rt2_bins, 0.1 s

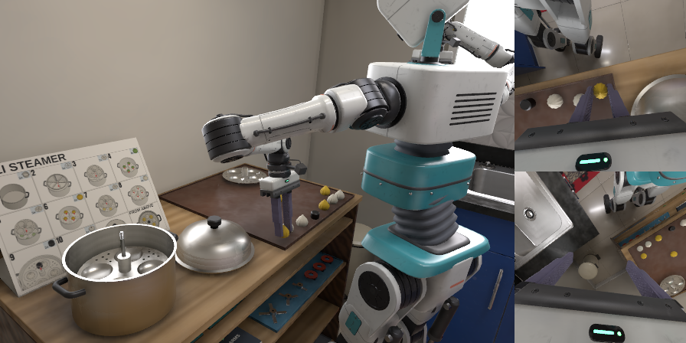R 300 -350 396, 0 0 -100, 34 94 0, 128. L 247 276 42, -16 -5 -99, -30 95 0, 34. Base. Camera -519 868 558, 80 -51 -33, -52 -85 5

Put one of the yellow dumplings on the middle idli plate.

0 128 128 128 128 128 128 0 126 137 139 128 128 131 191 128 128 128
